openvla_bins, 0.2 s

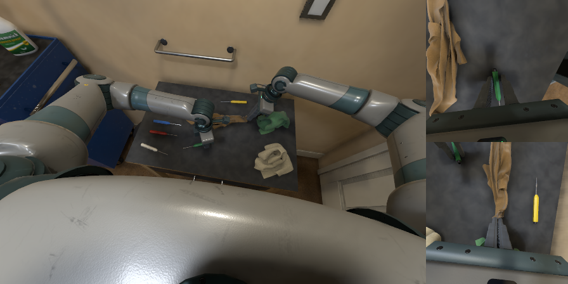R 182 -122 778, -26 36 90, 15 -90 41, 2. L -34 6 761, 0 41 91, 25 88 -40, 24. Base. Camera 1470, 0 -41 -91

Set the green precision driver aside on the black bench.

128 128 128 128 128 128 7 128 128 128 128 129 128 37 128 128 128
